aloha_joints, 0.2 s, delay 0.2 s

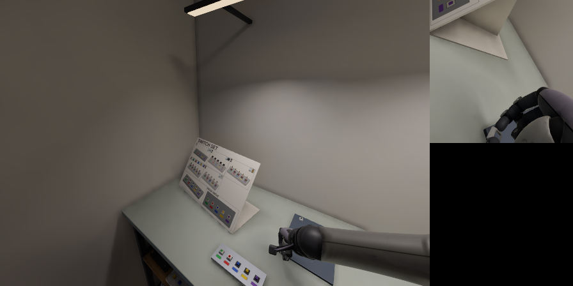R joints 148 39 15 118 -108 -29 84, 508 -189 44, 0 6 -100, 100 -8 -1, 5, tips 15 25 91, 16 48 92, 6 37 56, -8 35 49. Torso joints 710. Base. Camera 143 5 562, 93 7 -36, 7 -100 0
[2.579, 0.675, 0.263, 2.060, -1.886, -0.506, 1.468, 0.06, 0.015, 0.025, 0.091, 0.016, 0.048, 0.092, 0.006, 0.037, 0.056, -0.008, 0.035, 0.049, 0.710, 0.000, 0.000, 0.000]

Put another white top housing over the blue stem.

[2.462, 0.413, 0.538, 2.122, -1.852, -0.861, 2.078, 0.00, 0.015, 0.028, 0.089, 0.016, 0.044, 0.090, 0.006, 0.037, 0.056, -0.008, 0.035, 0.049, 0.710, 0.000, 0.000, 0.000]
